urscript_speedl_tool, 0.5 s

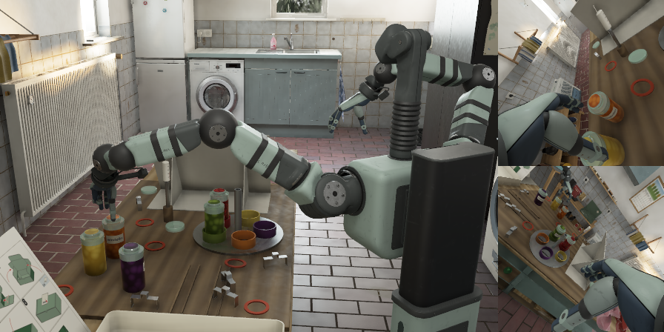R 299 387 1522, 1 100 0, -97 1 23, 81, tips 13 -10 103, 18 89 104, 3 90 105, -11 90 102. L -371 544 1270, 0 100 1, 50 1 -87, 74, tips 13 4 105, 20 -83 106, 6 -83 106, -8 -34 55. Base. Camera 720, 0 31 95, 100 0 0

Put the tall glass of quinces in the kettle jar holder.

speedl(in_tool([0.000, 0.000, 0.000, 0.00, 0.00, 0.00]), a=5) # right
rq_move(0) # right
set_thumb([0.000, 0.000, 0.000]) # right
set_index([0.000, 0.000, 0.000]) # right
set_middle([0.000, 0.000, 0.000]) # right
set_ring([0.000, 0.000, 0.000]) # right
speedl(in_tool([-0.085, 0.002, 0.024, -0.01, 0.00, -0.04]), a=5) # left
rq_move(19) # left
set_thumb([0.000, 0.000, 0.000]) # left
set_index([0.000, 0.000, 0.000]) # left
set_middle([0.000, 0.000, 0.000]) # left
set_ring([0.000, 0.000, 0.000]) # left
set_base([0.000, 0.000, 0.000])
